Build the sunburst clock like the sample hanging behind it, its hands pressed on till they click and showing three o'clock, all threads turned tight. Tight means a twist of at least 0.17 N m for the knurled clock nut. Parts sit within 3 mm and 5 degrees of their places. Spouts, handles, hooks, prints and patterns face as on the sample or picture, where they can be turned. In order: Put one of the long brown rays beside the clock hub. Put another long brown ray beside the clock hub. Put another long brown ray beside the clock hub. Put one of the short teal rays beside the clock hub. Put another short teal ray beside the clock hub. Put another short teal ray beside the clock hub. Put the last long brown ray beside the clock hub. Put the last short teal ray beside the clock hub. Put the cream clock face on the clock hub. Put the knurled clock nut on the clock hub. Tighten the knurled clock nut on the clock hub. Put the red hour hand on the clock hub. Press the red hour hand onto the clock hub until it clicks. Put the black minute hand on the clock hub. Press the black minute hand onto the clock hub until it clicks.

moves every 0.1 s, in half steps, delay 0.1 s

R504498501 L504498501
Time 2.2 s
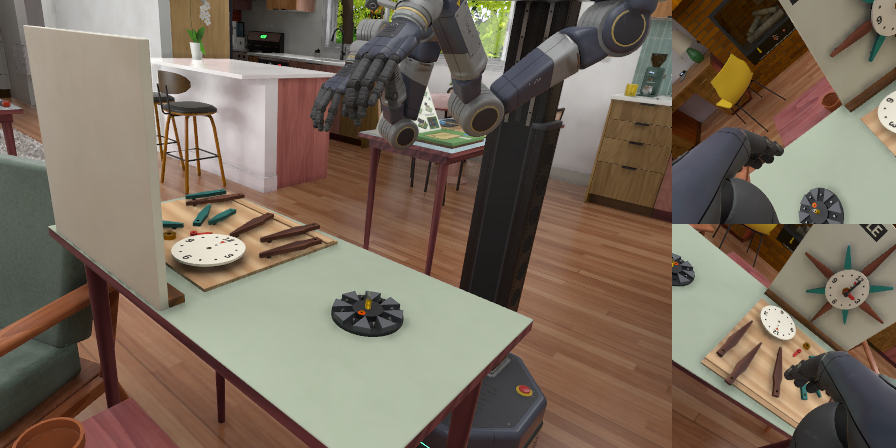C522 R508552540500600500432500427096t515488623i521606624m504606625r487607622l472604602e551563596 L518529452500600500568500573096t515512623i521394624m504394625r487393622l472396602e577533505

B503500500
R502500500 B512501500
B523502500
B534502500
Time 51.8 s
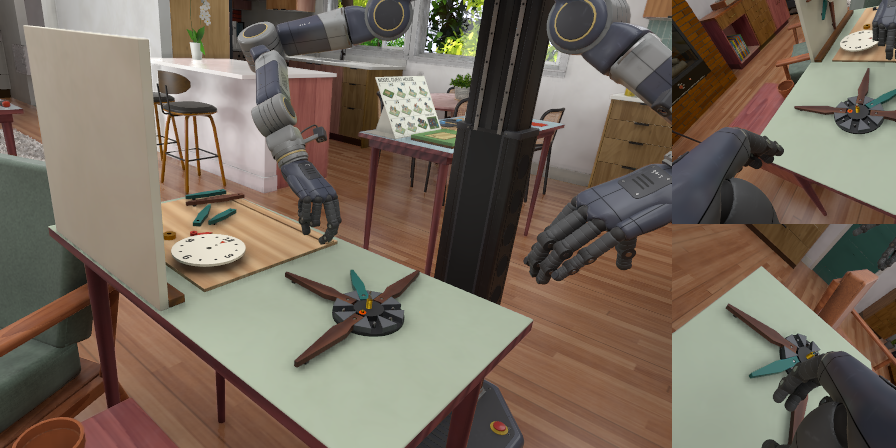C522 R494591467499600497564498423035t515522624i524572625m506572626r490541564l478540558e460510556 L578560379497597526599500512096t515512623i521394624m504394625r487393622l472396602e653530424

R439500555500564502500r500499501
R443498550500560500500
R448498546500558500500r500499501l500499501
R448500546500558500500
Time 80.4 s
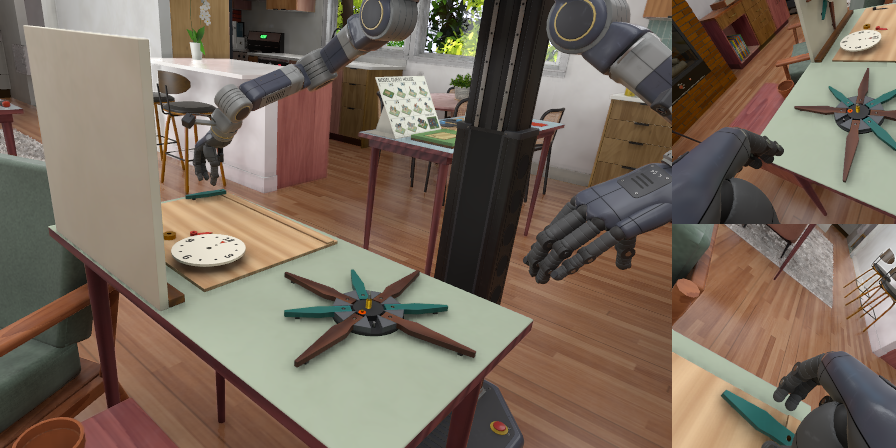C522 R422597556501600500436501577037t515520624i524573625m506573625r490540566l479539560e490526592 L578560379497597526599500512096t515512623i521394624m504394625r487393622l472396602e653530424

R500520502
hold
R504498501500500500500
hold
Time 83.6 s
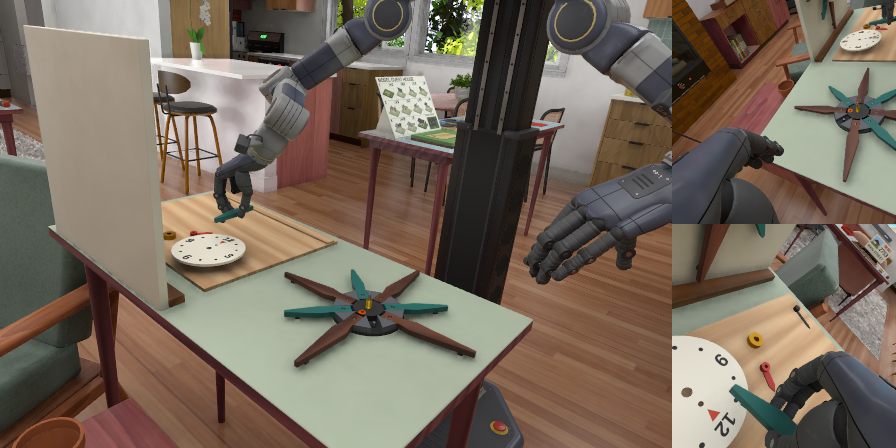C522 R457591481500600501409500541016t515531624i524562625m506561625r490542556l478542551e471537547 L578560379497597526599500512096t515512623i521394624m504394625r487393622l472396602e653530424

R569500396498480500500e504506399
R575498401498480500500e512502399
R578498403498480500500e518498400
R580498403498478500500e526496401
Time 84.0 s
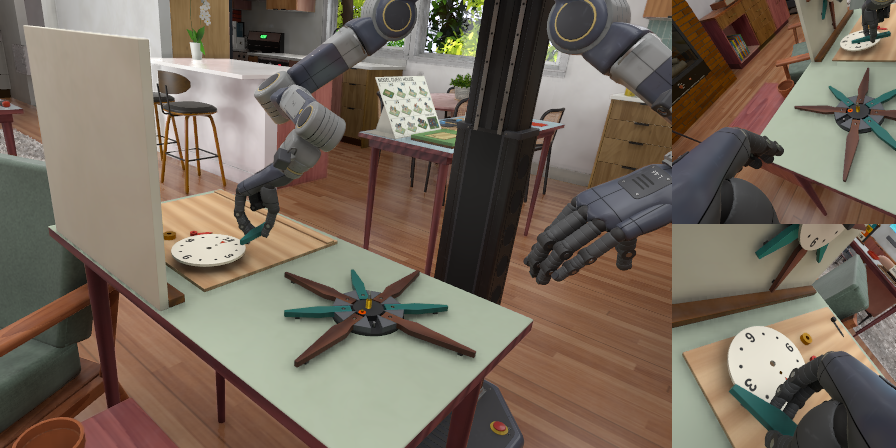C522 R474591458500600500404500526016t515531624i524562625m506561625r490542556l478542551e474537524 L578560379497597526599500512096t515512623i521394624m504394625r487393622l472396602e653530424

R584498408498478500500e534492402
R587498411498480500500e541488405
R589500413498480500500e549486407
R589498413498478500500e555484412
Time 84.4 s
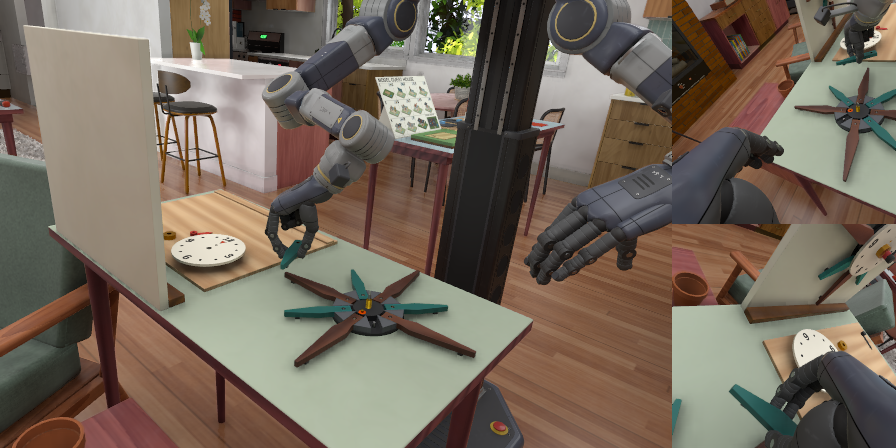C522 R493591437500600500401500511016t515531624i524562625m506561625r490542556l478542551e483535502 L578560379497597526599500512096t515512623i521394624m504394625r487393622l472396602e653530424

R591498413498478498500e564480415
R591498415500480500500e574476419
R591504415498480500500e583474424
R588512417498480500500e589474435
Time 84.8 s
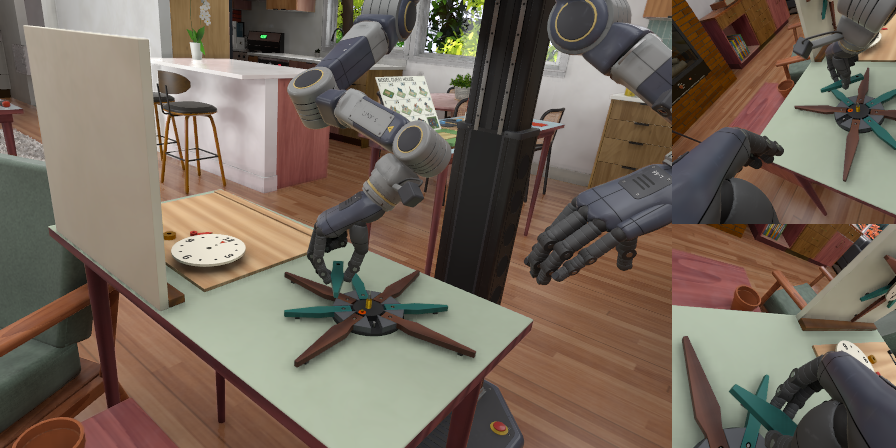C522 R513592417500600501400500495016t515531624i524562625m506561625r490542556l478542551e499530484 L578560379497597526599500512096t515512623i521394624m504394625r487393622l472396602e653530424

R576528429498480500500
R562544443498482500500
R533546469498490500500
R509536493498496500500
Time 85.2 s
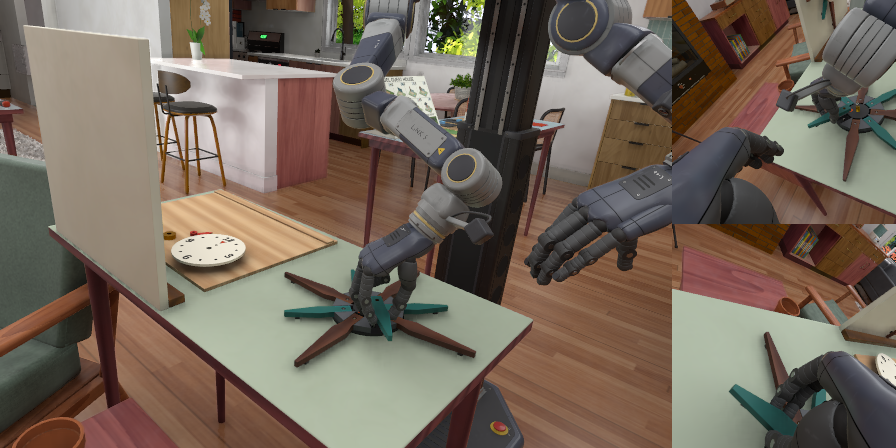C522 R526600404500600501401500483016t515531624i524562625m506561625r490542556l478542551e518527476 L579560379497597526599500512096t515512623i521394624m504394625r487393622l472396602e653531424

R497520504
hold
hold
hold
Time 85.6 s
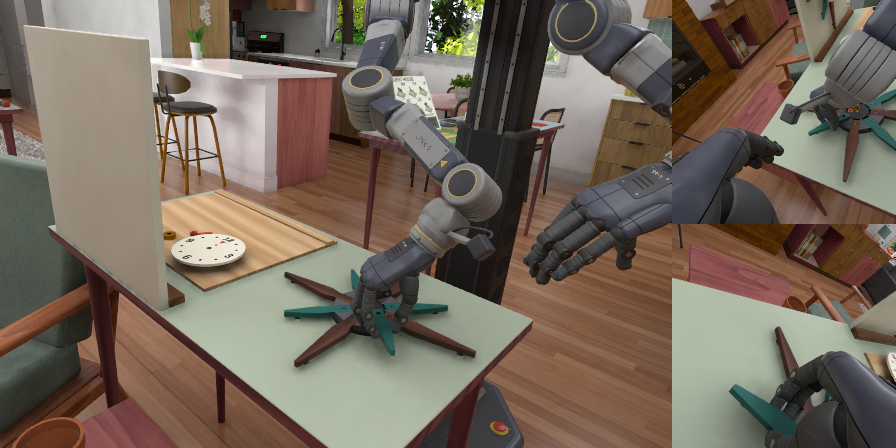C522 R526603404501600500402501483016t515531624i524562625m506561625r490542556l478542551e519528476 L578560379497597526599500512096t515512623i521394624m504394625r487393622l472396602e653531424

R499504504500494514500
R497506504500490526500
R501506504500494528500
R503506505498498524500
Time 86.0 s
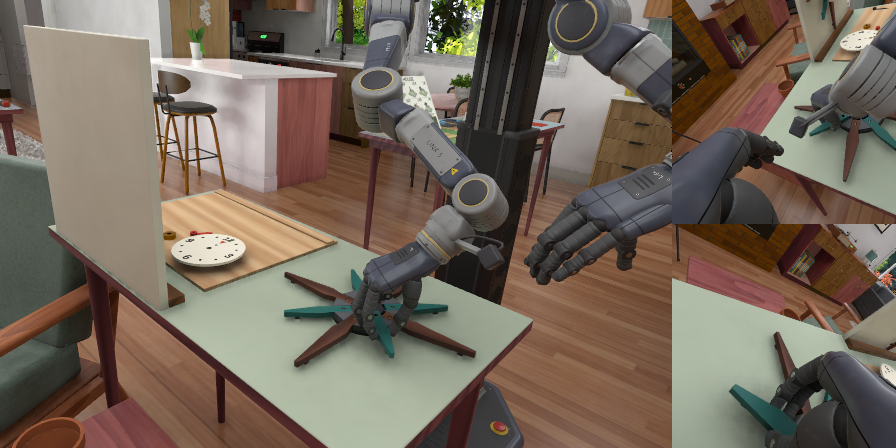C522 R525604404485599500403486478016t515531624i524562625m506561625r490542556l478542551e526529475 L578560379497597526599500512096t515512623i521394624m504394625r487393622l472396602e653531424

R505504505i499494498m500492496
R504502503
R499504504499500494500
R497506504500500488500
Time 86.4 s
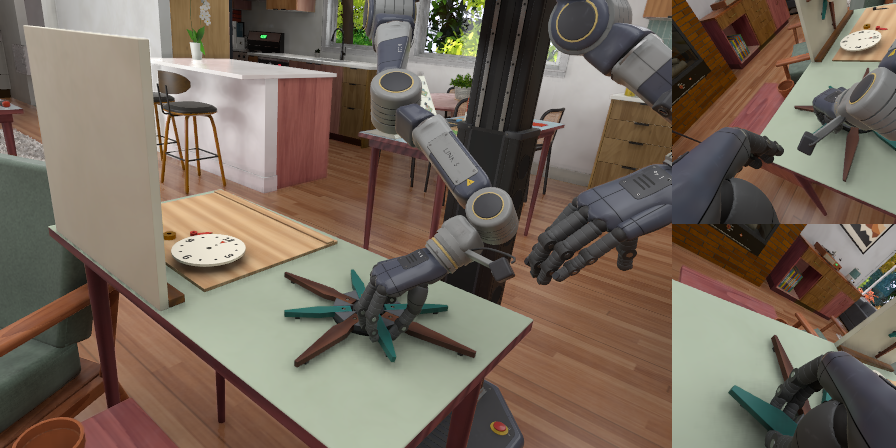C522 R526606404482598499404482478016t515530624i524562625m506561625r490542556l478542551e529529475 L578560379497597526599500512096t515512623i521394624m504394625r487393622l472396602e653531424

R493508503503502480500
R491506503506500475500
R494502501503500482500
R497500504
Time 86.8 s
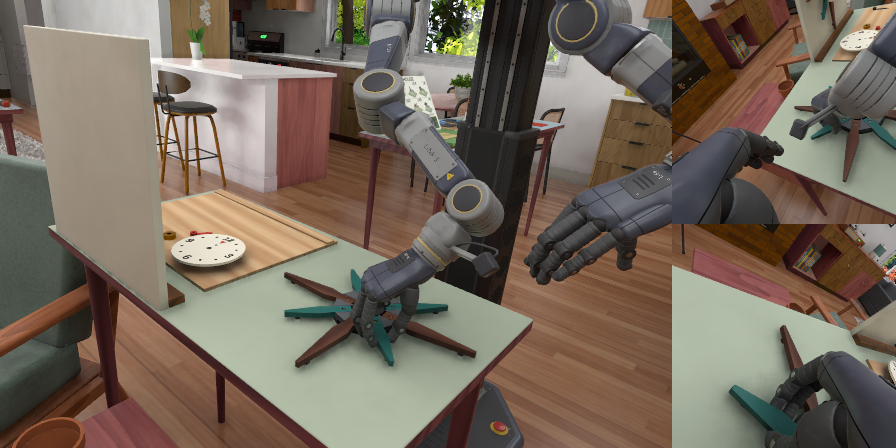C522 R525607404496600502402497478016t515530624i523561625m506560625r490542556l478542551e523529476 L578560379497597526599500512096t515512623i521394624m504394625r487393622l472396602e653531424

hold
hold
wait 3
R499498504
hold
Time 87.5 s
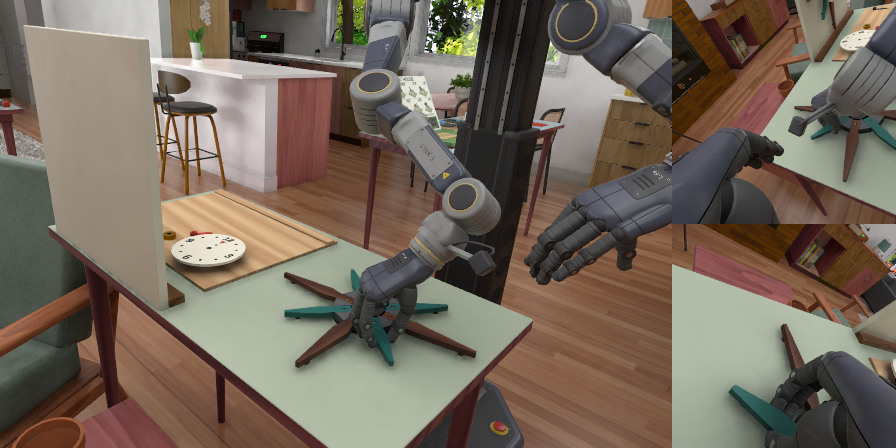C522 R525608404497600502402497478016t515530624i523561625m506561625r490542556l478542551e522530476 L578560379497597526599500512096t515512623i521394624m504394625r487393622l472396602e653531424

hold
Rt500507498i500497499m500496498
R499496504t499500500i500499500m500499500
R499494504t500499500i500502500m500501500
R499492504t500498500i500503500m500503500
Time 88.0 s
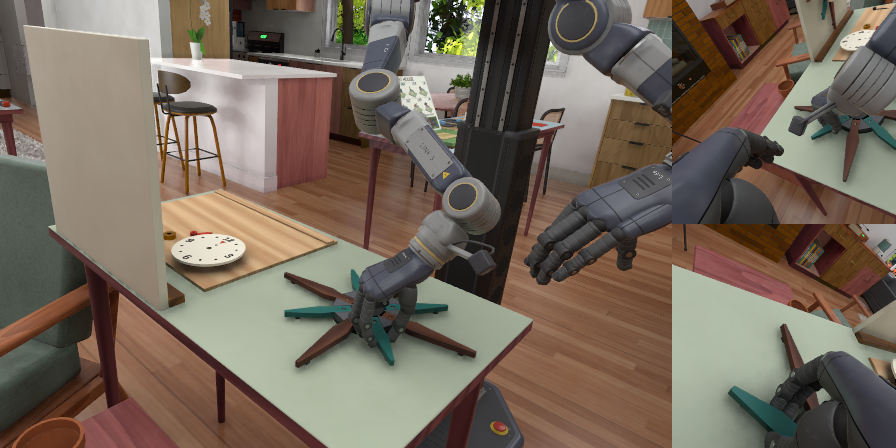C522 R525607404497600502402497478018t514529624i524562625m506561625r490542556l478542551e522530476 L578560379497597526599500512096t515512623i521394624m504394625r487393622l472396602e653531424

R499480504t500497500i500504500m500504500
R497466506t500492500i500508500m500509500r500499502l500499501
R481446517500508498500t500485500i500516500m500517500r500499504l501497503e453484501
R460432532500518498500t500479500i500522500m500523500l501498505
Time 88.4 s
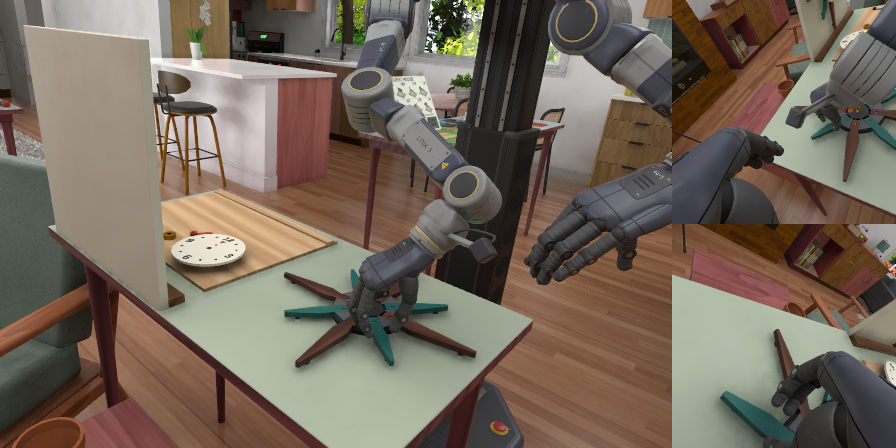C522 R524600406497600502402497481036t515520624i524572625m506572625r490541558l478540552e515528477 L578560379497597526599500512096t515512623i521394624m504394625r487393622l472396602e653530424

R433444554500526500500t500475500i500525500m500526500r500499506
R412466571500530500500i500518500
R403484578500532498500r500499505l500500502e417516553
R401494577498532498500r500500502e424516557
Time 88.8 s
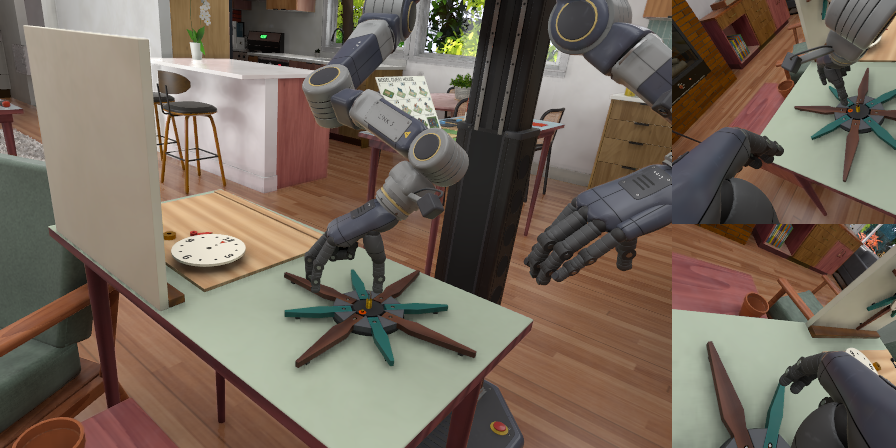C522 R506591419498600502400498502086t514496625i524597625m507597625r490540564l479539557e496530486 L578560379497597526599500512096t515512623i521394624m504394625r487393622l472396602e653531424

R402500580500530500500r500500502l500500502e433518562
R403500578500530500500e443516566
R405500578500532500500l500500502e451514567
R403498578500532500500e455512568
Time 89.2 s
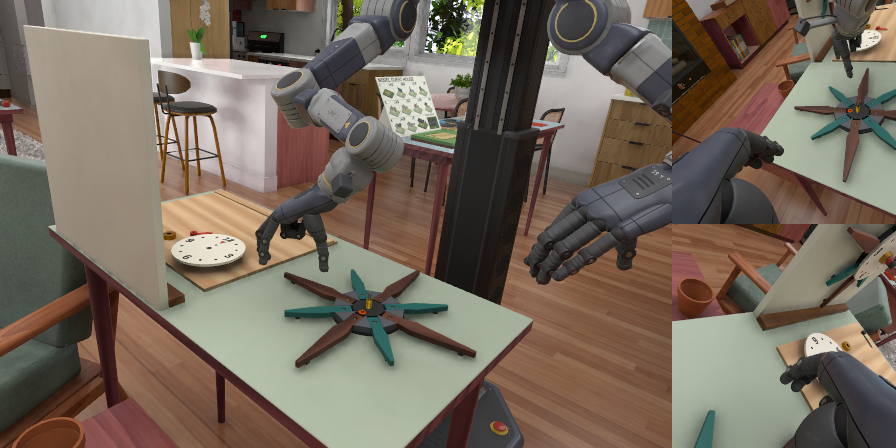C522 R484591436499600501403499526087t514495624i524598625m507597625r490540566l478539559e483534501 L578560379497597526599500512096t515512623i521394624m504394625r487393622l472396602e653530424

R403500578500530500500e461510569
R403500578500530500500e465506567
R403500578500530500500e471502564
R405502576498530500500e476502561
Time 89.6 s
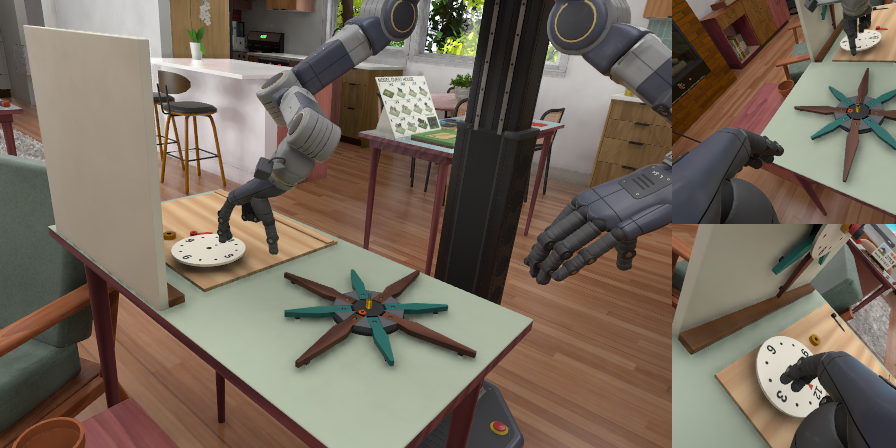C522 R462591453500600501412500548087t514495624i524598625m507597625r490540566l478539560e475535517 L578560379497597526599500512096t515512623i521394624m504394625r487393622l472396602e653531424

R412508571498530500500e482502552
R423516563500526500500e487500541
R451522541500514500500
R479524519500506502500
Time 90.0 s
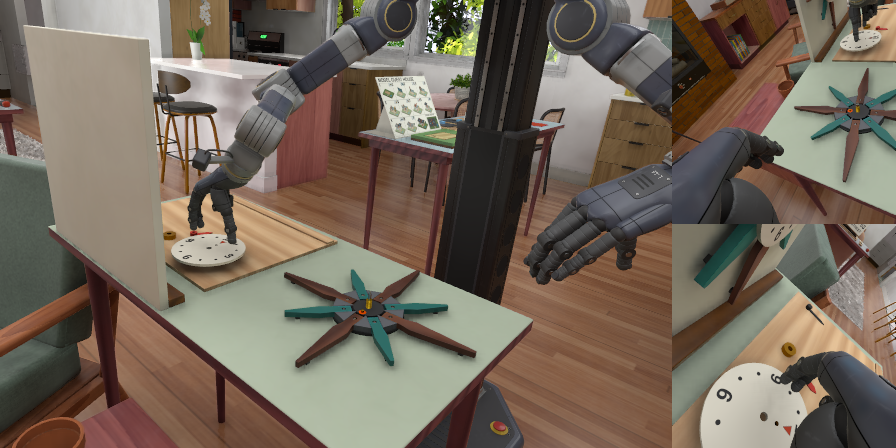C522 R447594465501600500422501563087t514495624i524598625m507598625r490540566l478539560e472536525 L578560379497597526599500512096t515512623i521394624m504394625r487393622l472396602e653531424

R495514505
hold
hold
hold
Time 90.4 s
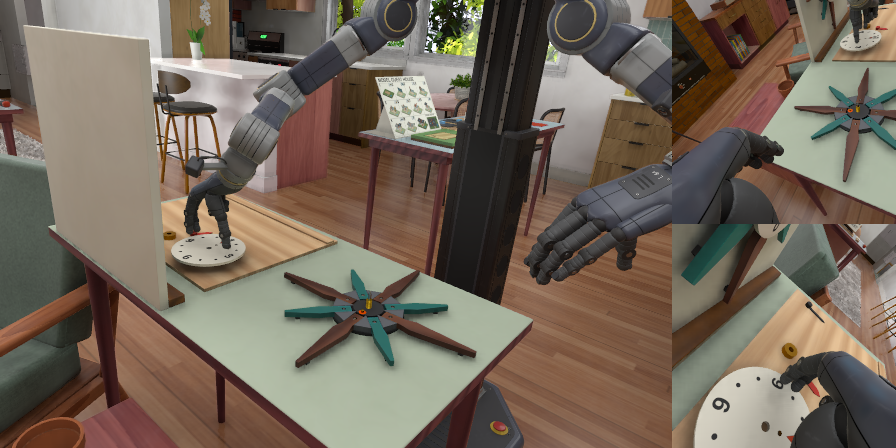C522 R445597466500600500423500564087t514495624i524598625m507598625r490540566l478539560e472537526 L578560379497597526599500512096t515512623i521394624m504394625r487393622l472396602e653531424

hold
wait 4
Re509510497
R502500500e523526498
Re533536497
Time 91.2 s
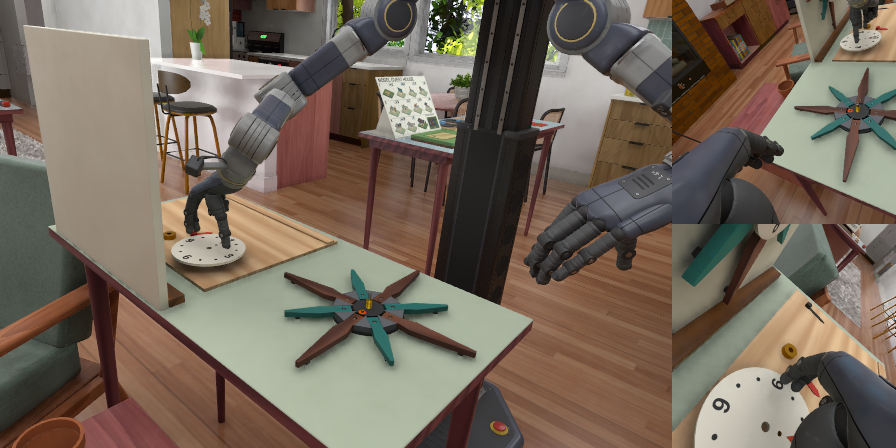C522 R445597466500600500423500564087t514495624i524598625m507598625r490540566l478539560e473537526 L578560379497597526599500512096t515512623i521394624m504394625r487393622l472396602e653531424

Re537536496
Re537534494
Re538532492
Re538530492
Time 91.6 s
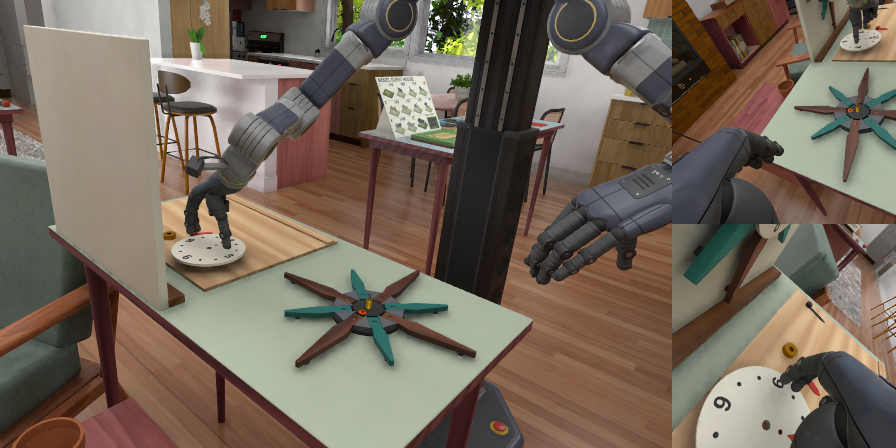C522 R445597466500600500423500564087t514495624i524598625m507598625r490540566l478539560e483547525 L578560379497597526599500512096t515512623i521394624m504394625r487393622l472396602e653531424

Re538526490
Re538524488
Re537520486
Re535518485
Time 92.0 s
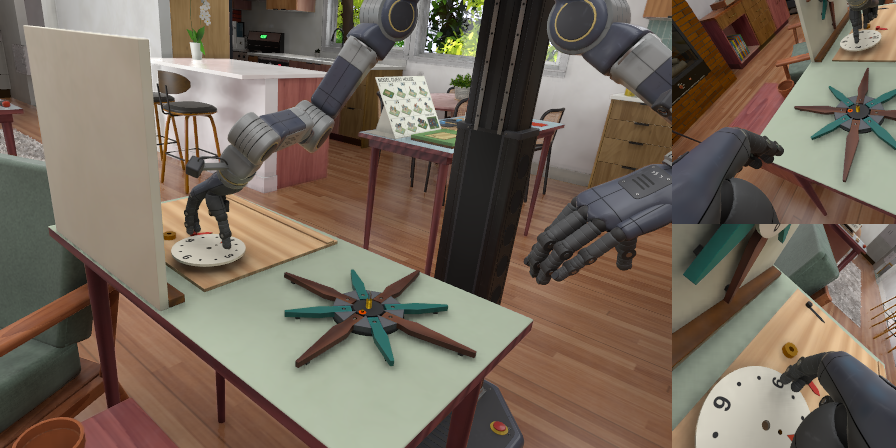C522 R445597466500600500423500564087t514495624i524598625m507598625r490540566l478539560e492553523 L578560379497597526599500512096t515512623i521394624m504394625r487393622l472396602e653531424

Re535516483
Re535514483
Re533512483
Re533510481
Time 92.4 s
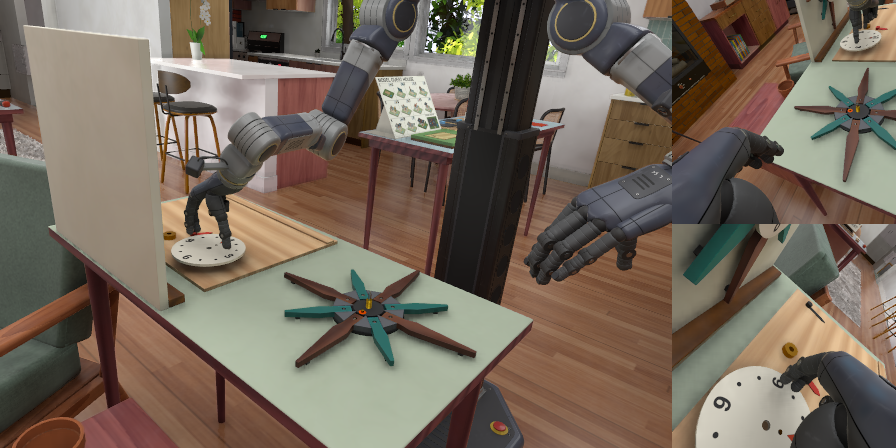C522 R445597466500600500423500564087t514495624i524598625m507598625r490540566l478539560e499556520 L578560379497597526599500512096t515512623i521394624m504394625r487393622l472396602e653531424

Re531508481
R500508502
R500518502500500500500
R500520502
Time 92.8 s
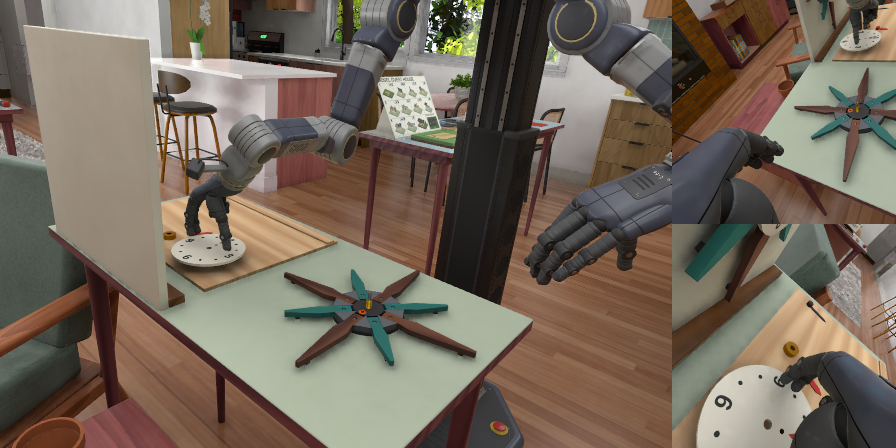C522 R445599466500600500423500564087t514495624i524598625m507598625r490540566l478539560e504557518 L578560379497597526599500512096t515512623i521394624m504394625r487393622l472396602e653531424

R502516500
R502508502500490500500
R500504502500476498500
R500504502498454498500
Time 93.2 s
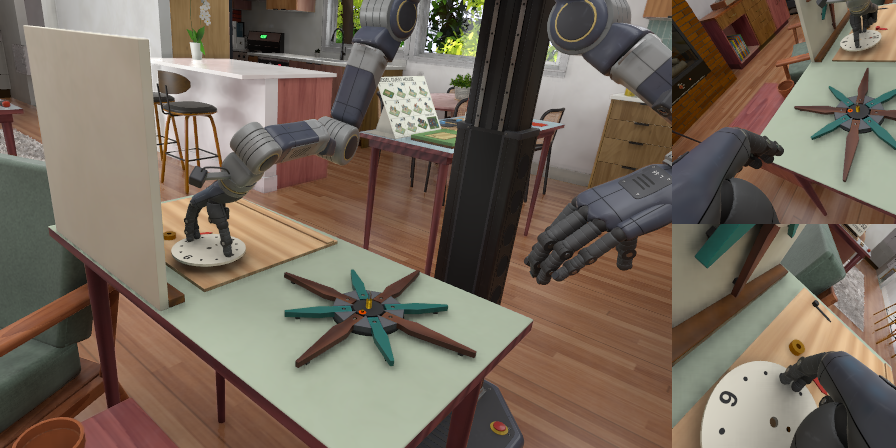C522 R446601466500600501418500557087t514495624i524598625m506598625r490540566l478539560e505558519 L579560379497597526599500512096t515512623i521394624m504394625r487393622l472396602e653531424

R500504502498430500500
R499504504498418500500t501500500
R502504502498412498500
R502504500500408498500m501501501
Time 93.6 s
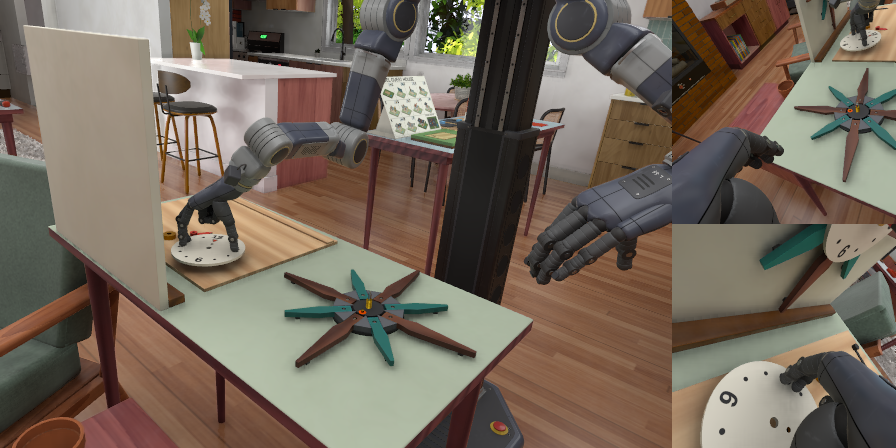C522 R445601466500600501400500502087t515495624i524598625m506598625r490540566l478539560e513563532 L578560379497597526599500512096t515512623i521394624m504394625r487393622l472396602e653531424

R502504500500408500500
R502504502498410498500
R502504502498410498500m501500501
R502504502498408498500
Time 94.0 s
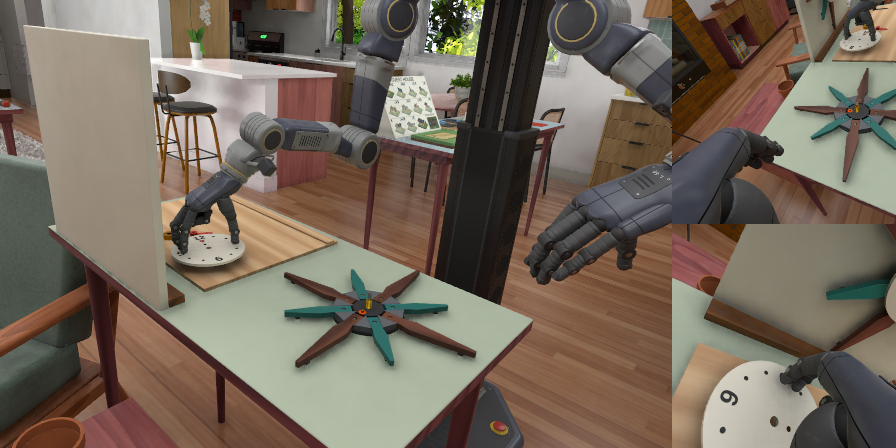C522 R445601466500600501421500438087t515496624i524598625m506598625r490540566l478539560e518565538 L578560379497597526599500512096t515512623i521394624m504394625r487393622l472396602e653531424

R502504502500408498500
R502504502500408498500
R502504502500408498500
R502504502500410498500
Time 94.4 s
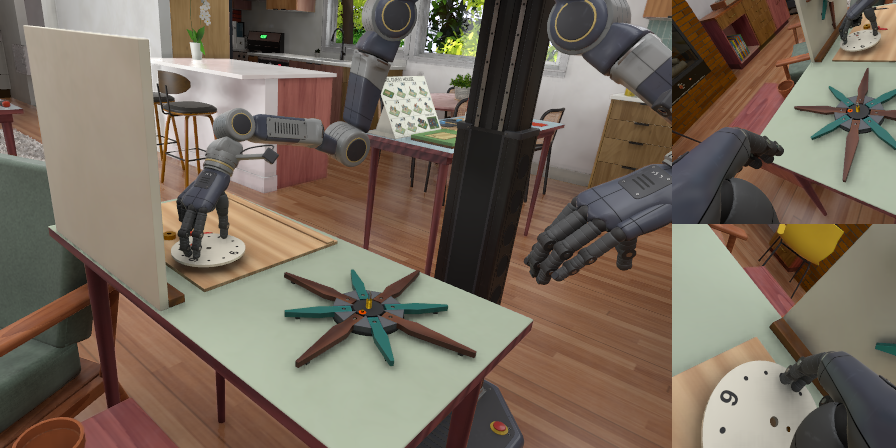C522 R445600466499600501479501402087t515496624i524598625m506598626r490540566l478539560e508562538 L578560379497597526599500512096t515512623i521394624m504394625r487393622l472396602e653531424

R504504503500410498500
R504504503500410498500
R503504505500412498500
R503504505500430498500m501500500
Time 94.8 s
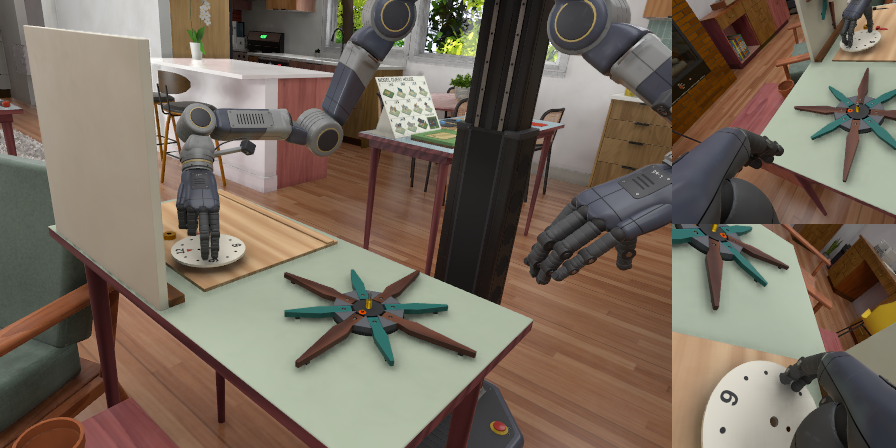C522 R445601466499600499544500410087t515496624i524598625m506598626r490540566l478539560e491554534 L578560379497597526599500512096t515512623i521394624m504394625r487393622l472396602e653531424

R503504505502454498500
R504502503502474498500
hold
R503492505
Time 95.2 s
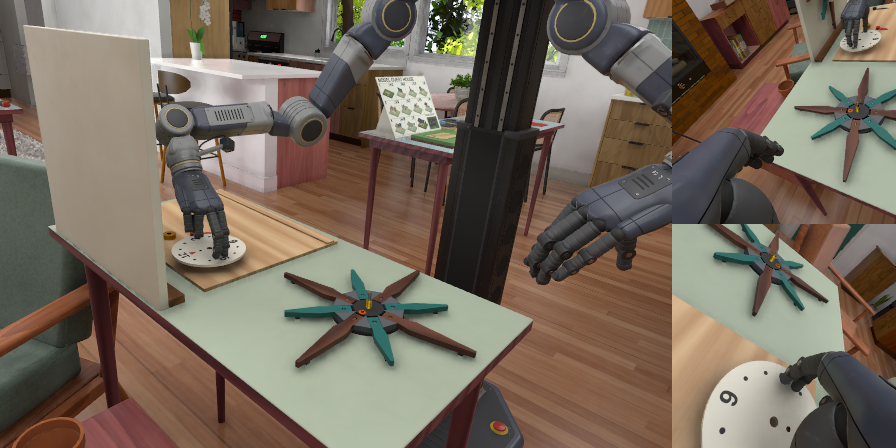C522 R445601466500600499563500422087t515496624i524598625m506598625r490540566l478539560e485550531 L578560379497597526599500512096t515512623i521394624m504394625r487393622l472396602e653531424

R503478505
R502476502
R500488502
Rm499500500
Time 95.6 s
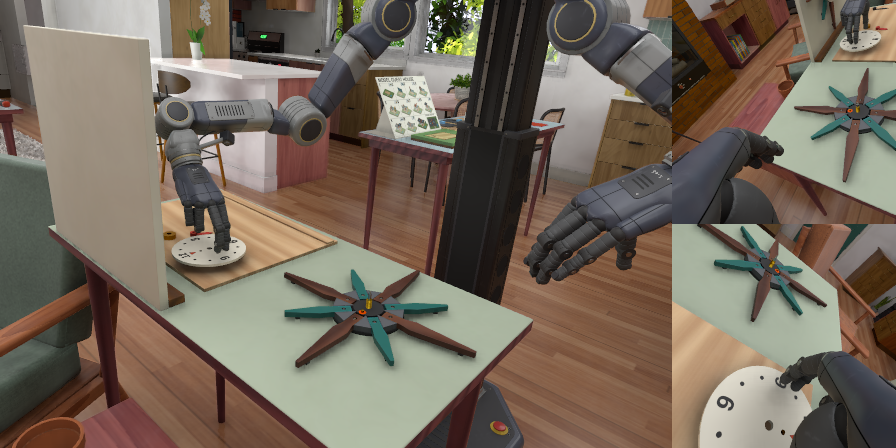C522 R445597466500600500563500422087t515496624i524598625m507598625r490540566l478539560e485550531 L578560379497597526599500512096t515512623i521394624m504394625r487393622l472396602e653531424

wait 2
Lm500503500
Li498500500m500520498r500513502l500503502
Li496500500m500547483r500540494l502524507
Li495500500m502555459r502561468l506556494
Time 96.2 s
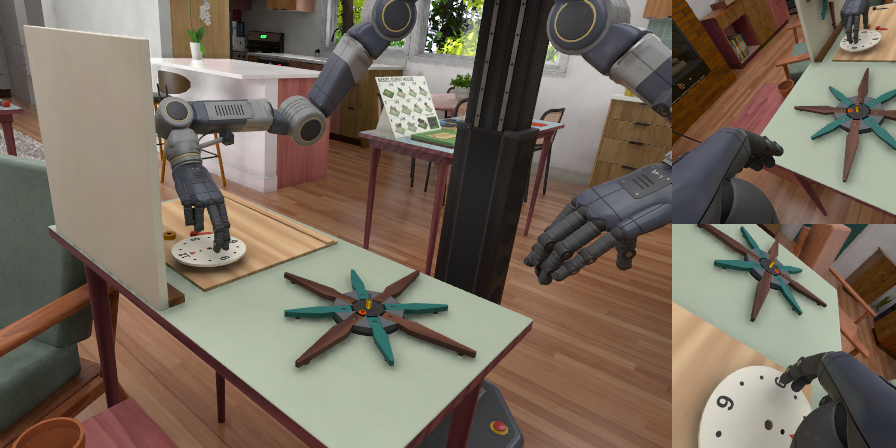C522 R445597466500600500563500422087t515496624i524598625m506598625r490540566l478539560e485550531 L578560379497597526599500512090t515512623i519394624m504418622r487411623l472403606e653531424

Lm502539454r503550450l507560465
Li498500500m502515468r502524457l504537454
Lr501505479l501509465
Lm500500496
